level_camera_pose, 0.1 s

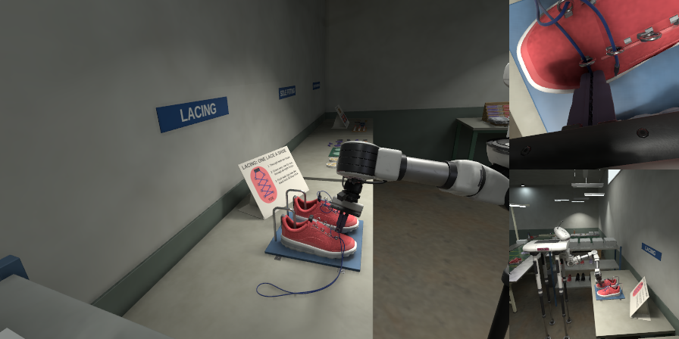R 280 563 870, -37 90 -23, -83 -20 52, 1. Base. Camera 639, -3 32 95, 100 9 0
R570641467463590477417480552001 B500500500

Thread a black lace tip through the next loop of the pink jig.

R570639468471595493414477545000
